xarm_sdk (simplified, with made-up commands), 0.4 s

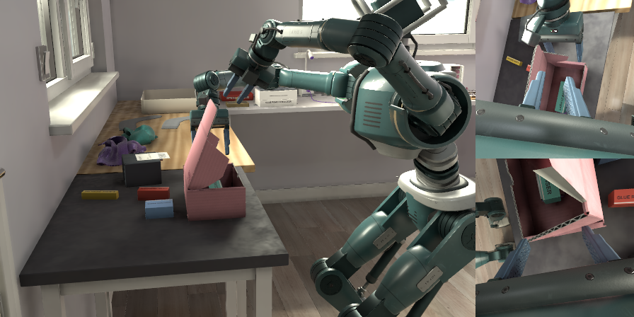R 548 -92 116, -1 43 -90, 100 1 -1, 80. L 492 -1 291, 43 -50 -75, -87 0 -49, 30. Base. Camera 666 1312 480, -13 -96 -26, -99 14 -1
right.set_servo_cartesian([547.6, -92.5, 116.1, -179.7, -25.4, 90.3])
right.set_gripper_position(618)
left.set_servo_cartesian([492.2, -0.8, 290.6, -146.8, -25.8, -105.6])
left.set_gripper_position(230)
base.move(0.0, 0.0, 0.0)

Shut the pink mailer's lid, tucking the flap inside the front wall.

right.set_servo_cartesian([548.6, -94.1, 93.3, -179.8, -25.4, 90.3])
left.set_servo_cartesian([524.4, -9.4, 286.9, -152.9, -27.3, -103.3])
base.move(0.2, 0.1, 0.0)
